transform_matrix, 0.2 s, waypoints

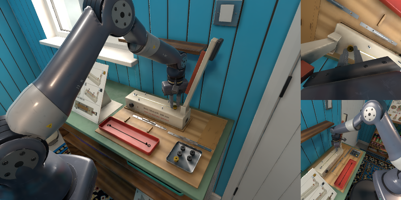R 470 -390 104, 0 0 -100, -19 98 0, 20. Base. Camera -168 -311 600, 81 4 -59, 1 -100 -6
matrix: -0.983 -0.186 -0.002 0.470 -0.186 0.983 0.000 -0.390 0.002 0.000 -1.000 0.104; gripper: 0.020
base: 0.000 0.000 0.000

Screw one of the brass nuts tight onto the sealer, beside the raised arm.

matrix: -0.823 -0.568 0.002 0.469 -0.568 0.823 -0.003 -0.388 0.000 -0.004 -1.000 0.103; gripper: 0.033
